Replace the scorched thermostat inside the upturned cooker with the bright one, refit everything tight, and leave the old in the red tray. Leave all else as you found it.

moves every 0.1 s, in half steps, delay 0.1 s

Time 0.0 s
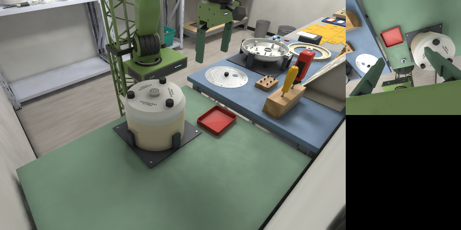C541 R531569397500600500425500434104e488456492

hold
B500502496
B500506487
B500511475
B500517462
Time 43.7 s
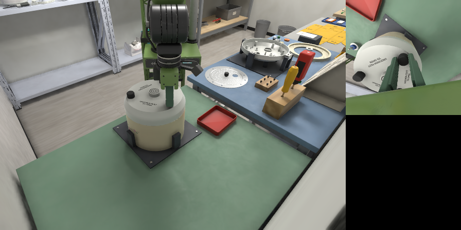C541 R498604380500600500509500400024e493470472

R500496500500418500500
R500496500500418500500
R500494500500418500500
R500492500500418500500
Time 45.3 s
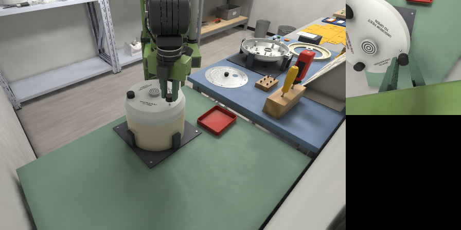C541 R499598377500600500586500450024e493470472

R503500474500580500500
R502502474500580500500
R503500474500580500500
R503500474500580500500
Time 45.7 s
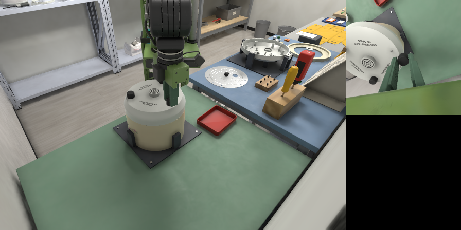C541 R499597371500600500542500409024e494472469

R503500472500580500500
R501502472500582500500
R502500474500582500500
R503498474500580500500
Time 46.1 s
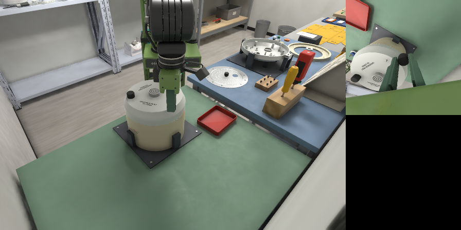C541 R500597365500600500482500402024e494476464

R503500472500580500500
R503504474500580500500
R502504474500580500500
R502504474500580500500
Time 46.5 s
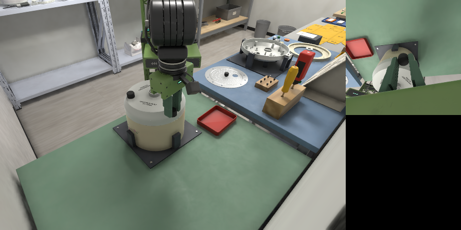C541 R501597359500600500429500430024e495479460

R503508472500582500500
R503512474500582500500
R503516474498580500500
R502520474498580500500
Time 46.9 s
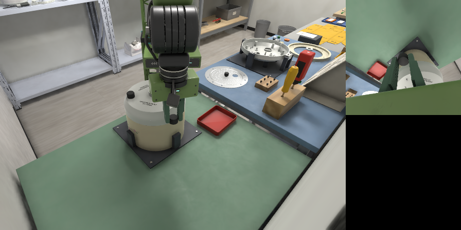C541 R501599353500600500401500484024e495483456

R503526472500580500500
R503538472500580500500
R502554474500578500500
R502582480500562500500
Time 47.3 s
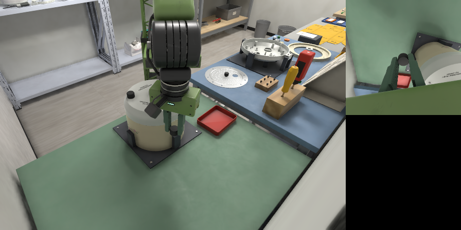C541 R502605347500600500410500543024e496489450

R501606486500542500500
R501616492500522500500
R500614498
R500604502
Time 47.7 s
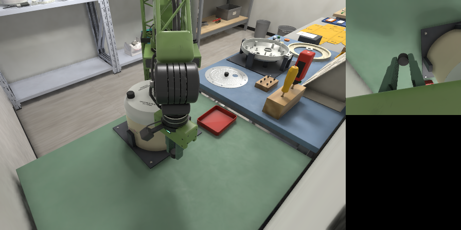C541 R502626344500600500430500571024e496499440

R500590500
R500568500
R500548500
R500526500
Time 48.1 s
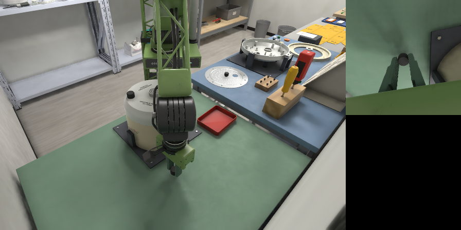C541 R502646344500600500430500571024e497509432

R500514500
hold
hold
hold
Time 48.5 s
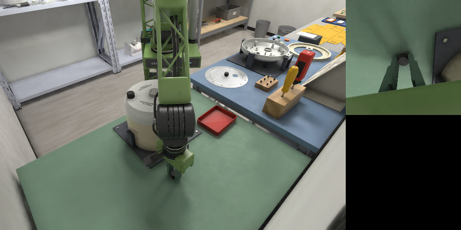C541 R502650344500600500430500571024e497511431

R500500500500502500512
hold
hold
hold
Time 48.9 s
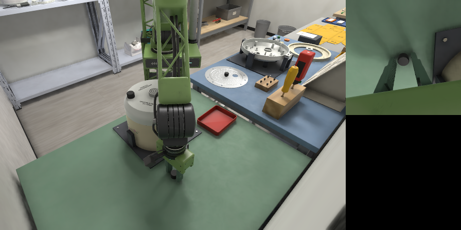C541 R502650344500600500430500572036e497511431

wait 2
R500472500
R500440500500502500500
R500412500498518500500
R500404500500536500500
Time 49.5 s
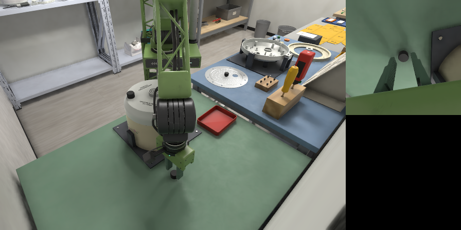C541 R502644344500600500431500572036e497507433

R500392500500548500500
R500388502500556500500
R499390512500564500500
R497396526502570500500
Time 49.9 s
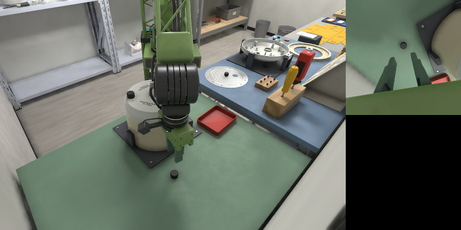C541 R502621344500600499459500591036e496496442

R491410551502576500500
R489430575500578500500
R487454596500574500500
R484478606500568500500
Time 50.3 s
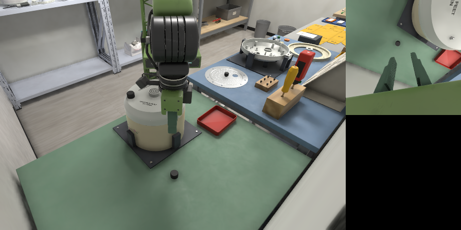C541 R500601355500600500514500599036e495483456

R482494608500564500500
R485498612502560500500
R485500612502558500500
R485500612502560500500
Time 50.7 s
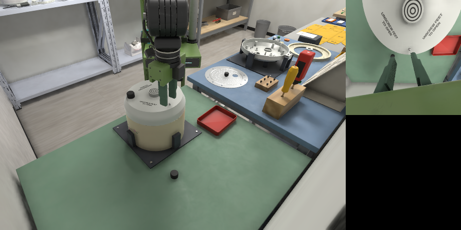C541 R497598378500600500560500580036e493469473

R484498610502560500500
R484500608500558500500
R485508596500550500500
R487516578502540500500
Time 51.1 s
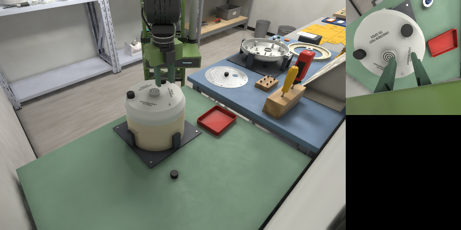C541 R493598403500600499589500546036e491459490

R492528545502526500500
R498532520502512500500
R501526506
R500514502
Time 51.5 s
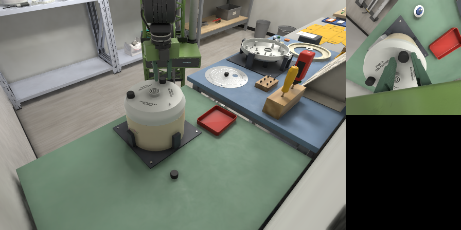C541 R492603414500600500596500526036e490457494

hold
R500502498
hold
hold
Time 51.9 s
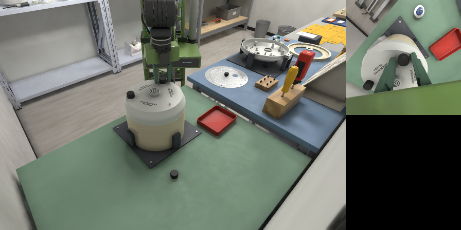C541 R492605414500600500596500526036e490457493

hold
R500500500500500500464
hold
hold
hold
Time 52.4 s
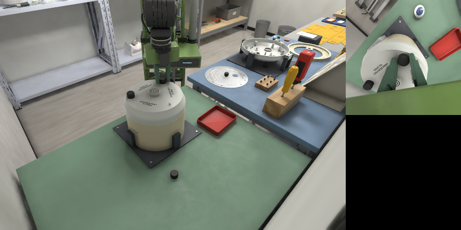C541 R492605414500600500596500526025e490457493

hold
hold
R500498500500482500500
R500498500500448500500
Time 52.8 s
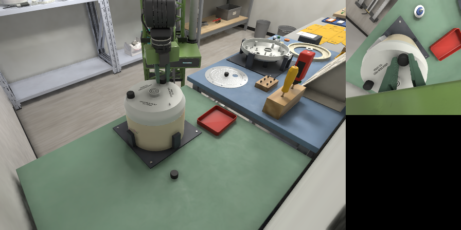C541 R492605414500600500596500526024e490457492

R500498500500426500500
R500498500500420500500
R500498498500418500500
R498498498500418500500
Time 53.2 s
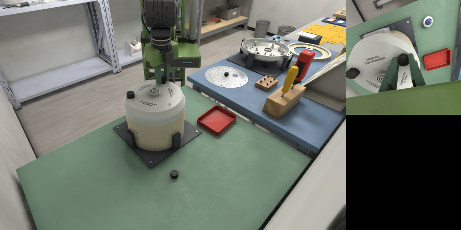C541 R492605414500600500573500568024e490457493

R498498498500418500500
R500498498500420500500
R500498498500420500500
R500498498500418500500
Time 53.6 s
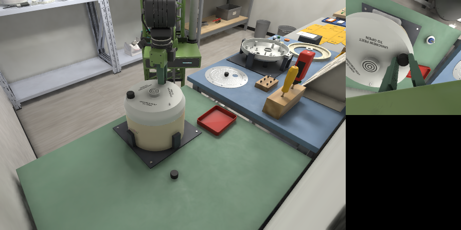C541 R492605414500600500520500598024e490457493

R500498498500418500500
R500498498500418500500
R500498498500420500500
R500498498500420500500
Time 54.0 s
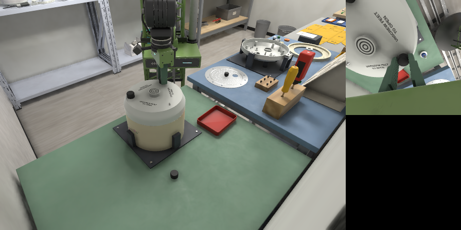C541 R492605414500600500459500591024e490457493

R500498498500418500500
R500498498500418500500
R500498498500420500500
R500498498500420500500
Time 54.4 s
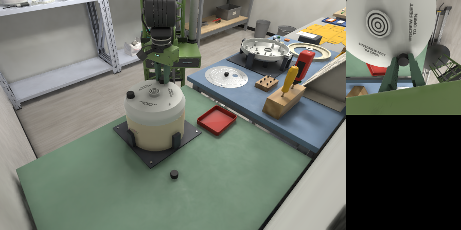C541 R492605414500600500414500551024e490457493

R500498498500418500500
R500498498500418500500
R500498498500418502500
R500498498500418502500
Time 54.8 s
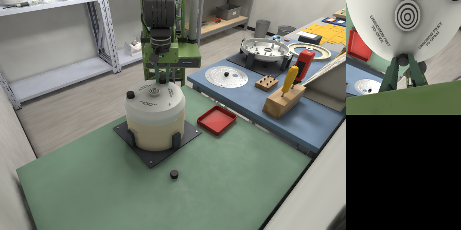C541 R492605414501600500400501492024e490457493

R500498498500420502500
R500498498500420500500
R502498498500418500500
R502498498500418500500
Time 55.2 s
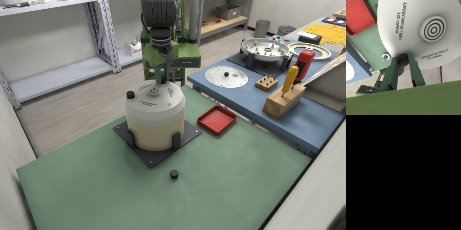C541 R492605414500600500423501436024e490457493

R500498498500418500500
R500498500498420500500
R500498500500420500500
R500498500500418500500
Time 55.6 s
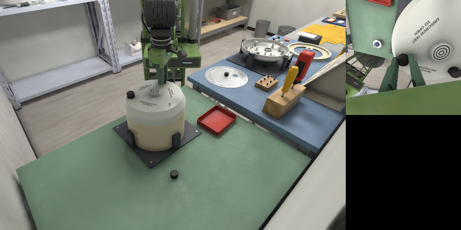C541 R492605414500600500475500403024e490457493

R500498500498418500500
R500498500500418500500
R500498500500420500500
R500498500500420500500
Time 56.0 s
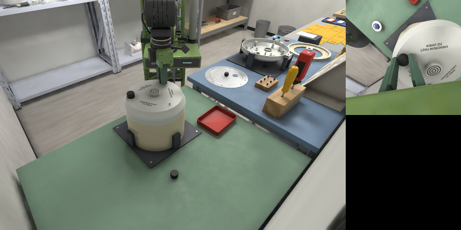C541 R492605414500600500536500407024e490457492

R500498500500418500500
R500498500500418500500
R500498500500420500500
R500498500500424500500
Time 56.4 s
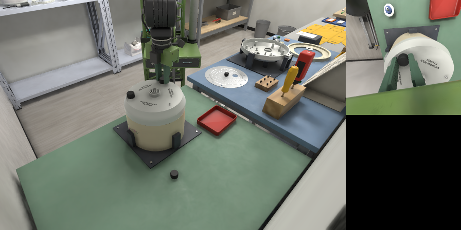C541 R492605414500600500583500445024e490457493

R498498500500452500500
hold
hold
hold
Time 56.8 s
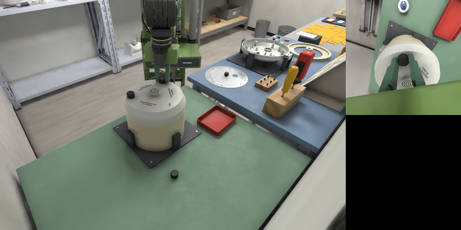C541 R492605414500600500598500478024e490457493

R500498500500512500510
R500498500500528500508
R500498500500550500500
R500500500500572500500
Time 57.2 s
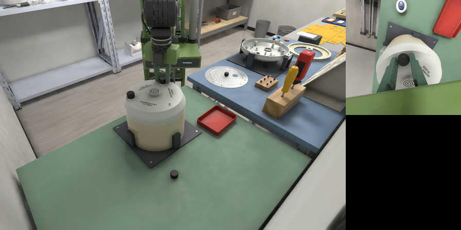C541 R492605414500600500595500469033e490457493

R500500500500582500500
R500500500500582500500
R500500500500582500500
R500500500500582500500
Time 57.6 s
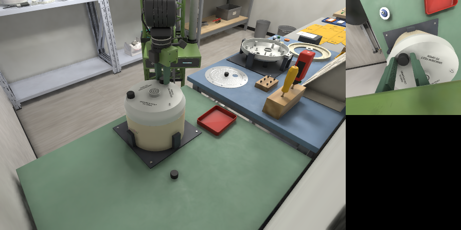C541 R492605414500600500562500422033e490457493

R500500500500582500500
R500500500500582500500
R500500500500582500500
R500500500500582500500
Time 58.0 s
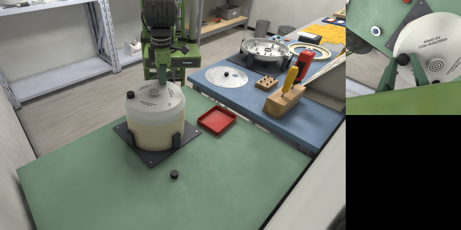C541 R492605414500600500505500400033e490457493

R500500500500582500500
R500500500500582500500
R500500500500582500500
R500500500500582500500
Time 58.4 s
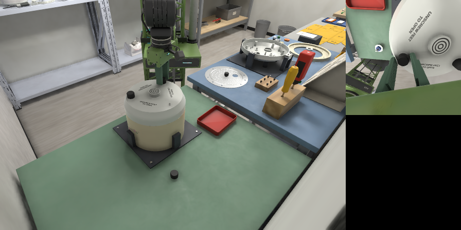C541 R492605414500600500445500416033e490457493

R500500500500582500500
R500500500500582500500
R500500500500582500500
R500500500500582500500
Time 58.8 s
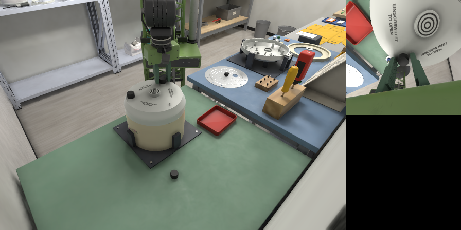C541 R492605414500600500407500464033e490457493

R500500500500582500500
R500500500500582500500
R500500500500582500500
R500500500500582500500
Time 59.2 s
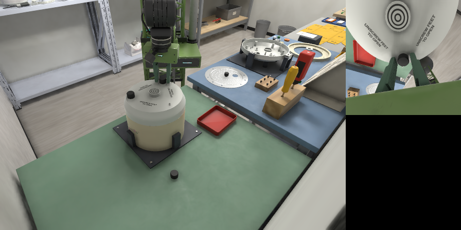C541 R492605414500600500403500525033e490457493

R500500500500582500500
R500500500500582500500
R500500500500582500500
R500500500500582500500
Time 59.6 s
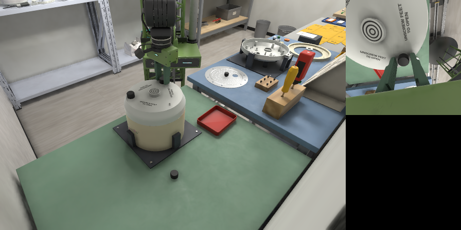C541 R492605414500600500437500577033e490457493

R500500500500582500500
R500500500500582500500
R500500500500582500500
R500500500500582500500
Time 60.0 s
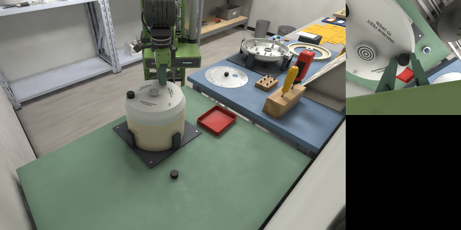C541 R492605414500600500494500600033e490457493

R500500500500582500500
R500500500500582500500
R500500500500582500500
R500500500500582500500
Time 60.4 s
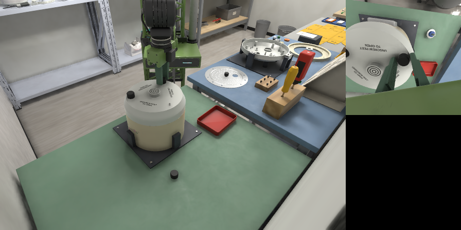C541 R492605414500600500553500585033e490457493

R500500500500582500500
R500500500500580500500
R500500500500560500500
R500500500500528500500
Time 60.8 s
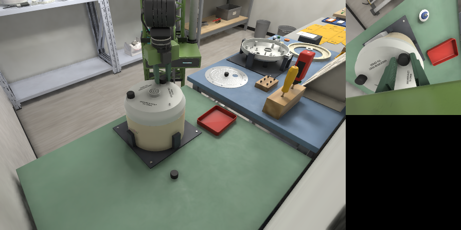C541 R492605414500600500593500538033e490457493

hold
hold
R500500500500498500485
hold
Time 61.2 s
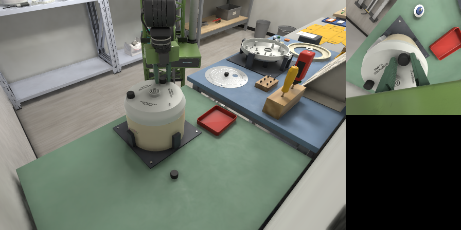C541 R492605414500600500597500526033e490457493

hold
hold
hold
hold
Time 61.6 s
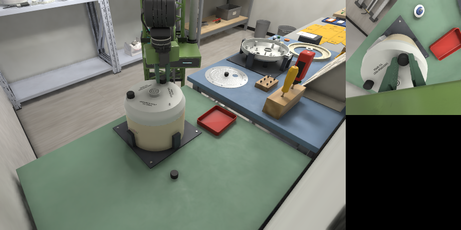C541 R492605414500600500596500527025e490457493

R500498500500492500490
R500498500500462500500
R500498500500434500500
R500498500500422500500
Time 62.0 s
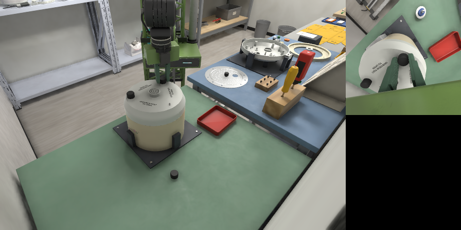C541 R492605414500600500592500538024e490457493

R500498500500418500500
R500498500500418500500
R500498500500420500500
R500498500498420500500
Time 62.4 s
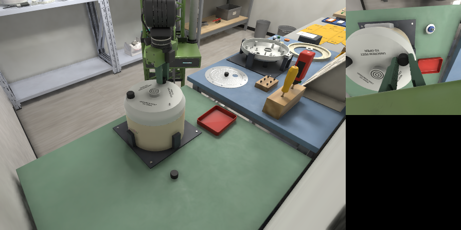C541 R492605414500600500554500584024e490457493

R500498500498418500500
R500498500500418500500
R500498500500418500500
R500498500498420500500
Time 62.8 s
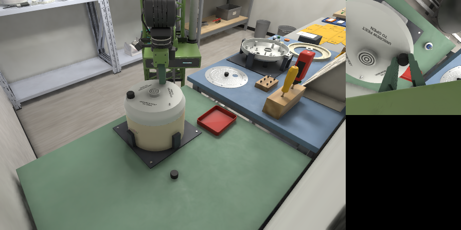C541 R492605414500600500495500600024e490457493

R500498500500420500500
R500498498500418500500
R500498498500418500500
R500498498500420500500
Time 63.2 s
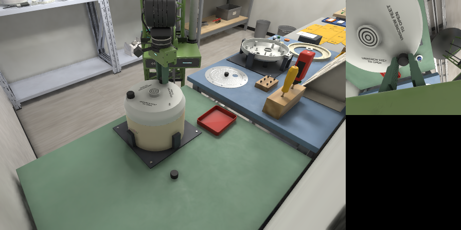C541 R492605414500600500438500579024e490457493

R500498500500420500500
R500498500500418500500
R500498500500418500500
R500498498500418500500
